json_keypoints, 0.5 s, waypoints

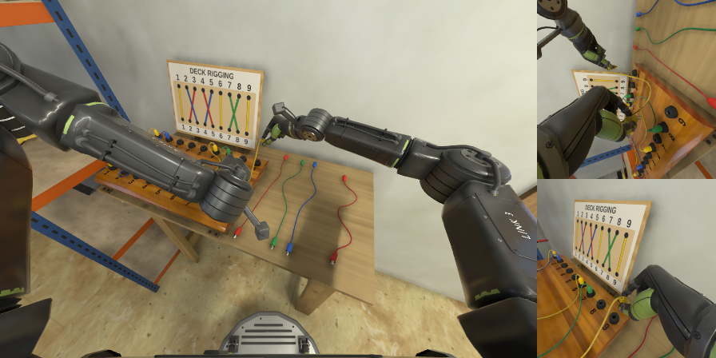R 642 13 168, 12 60 -79, 98 5 20, 4, tips 12 33 125, 16 58 127, 6 45 63, -10 43 56, -22 42 51. L 432 121 168, 38 63 -68, -85 52 0, 2, tips 19 -35 124, 19 -59 125, 6 -45 63, -10 -43 56, -22 -42 51. Base. Head 0 46. Camera 104 0 525, 69 0 -72, 0 -100 0
{"right": {"points": [626.8, -58.9, 263.0, 630.2, 12.6, 165.9, 653.5, 13.9, 170.6], "thumb": [12.0, 33.1, 124.9], "index": [15.6, 58.2, 126.5], "middle": [6.4, 45.5, 62.6], "ring": [-10.2, 42.9, 56.1], "little": [-22.0, 42.1, 50.7]}, "left": {"points": [386.8, 46.2, 249.5, 423.0, 127.1, 167.9, 441.6, 115.7, 167.8], "thumb": [18.9, -35.0, 124.1], "index": [19.1, -58.9, 125.1], "middle": [6.1, -44.8, 62.9], "ring": [-10.0, -42.9, 56.1], "little": [-21.9, -41.9, 50.6]}, "base": [0.0, 0.0, 0.000], "head": [-0.001, 0.800]}

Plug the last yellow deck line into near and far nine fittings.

{"right": {"points": [624.9, -73.0, 208.6, 629.8, 11.5, 123.0, 649.6, 8.2, 123.2], "thumb": [14.5, 47.0, 121.0], "index": [17.9, 43.5, 121.6], "middle": [6.4, 44.6, 63.0], "ring": [-10.6, 42.4, 56.0], "little": [-21.6, 42.2, 50.5]}, "left": {"points": [393.4, 51.3, 201.9, 426.4, 133.8, 120.5, 444.3, 124.1, 120.6], "thumb": [20.8, -58.9, 114.2], "index": [19.5, -38.0, 115.8], "middle": [6.0, -44.3, 63.3], "ring": [-10.2, -42.3, 56.0], "little": [-21.4, -41.5, 50.9]}}
